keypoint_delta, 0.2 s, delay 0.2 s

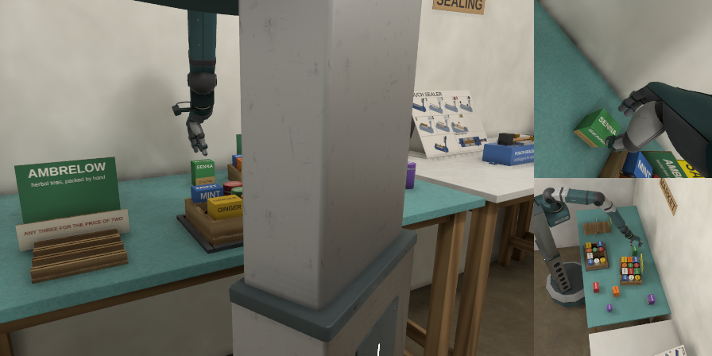R -203 209 1169, 16 98 8, -45 0 89, 52, tips 15 13 124, 22 80 126, 4 80 126. Base. Camera 322, 0 25 97, 100 0 0

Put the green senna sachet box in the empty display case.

R500512499501499495497500503t500498500i500503499m500503499
